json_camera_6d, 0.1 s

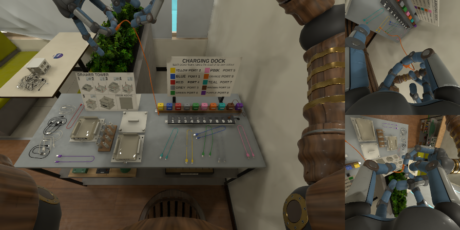R -134 -320 420, -71 42 57, -51 -86 1, 56, tips 0 -38 179, 38 0 179, 0 38 179, -38 0 179. L -195 -289 468, 67 43 60, 1 -81 58, 5, tips 0 12 163, 115 0 177, 0 -13 162, -115 0 177. Base. Head 0 54. Camera 883, 0 -58 -81
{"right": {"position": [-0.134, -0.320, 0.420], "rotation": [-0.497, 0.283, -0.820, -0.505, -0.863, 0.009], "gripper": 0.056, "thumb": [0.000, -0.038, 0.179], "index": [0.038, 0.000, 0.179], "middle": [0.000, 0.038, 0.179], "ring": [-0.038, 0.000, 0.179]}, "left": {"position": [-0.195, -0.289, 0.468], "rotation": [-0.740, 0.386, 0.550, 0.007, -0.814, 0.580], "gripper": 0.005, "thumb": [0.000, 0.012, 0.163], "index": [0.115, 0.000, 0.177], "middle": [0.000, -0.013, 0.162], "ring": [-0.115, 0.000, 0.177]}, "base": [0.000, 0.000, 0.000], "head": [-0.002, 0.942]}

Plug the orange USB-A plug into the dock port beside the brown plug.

{"right": {"position": [-0.134, -0.320, 0.420], "rotation": [-0.497, 0.283, -0.820, -0.505, -0.863, 0.009], "gripper": 0.056, "thumb": [0.000, -0.038, 0.179], "index": [0.038, 0.000, 0.179], "middle": [0.000, 0.038, 0.179], "ring": [-0.038, 0.000, 0.179]}, "left": {"position": [-0.196, -0.289, 0.468], "rotation": [-0.740, 0.386, 0.550, 0.007, -0.814, 0.580], "gripper": 0.000, "thumb": [0.000, 0.008, 0.160], "index": [0.114, 0.000, 0.178], "middle": [0.000, -0.007, 0.158], "ring": [-0.115, 0.000, 0.178]}, "base": [0.000, 0.000, 0.000], "head": [-0.001, 0.943]}
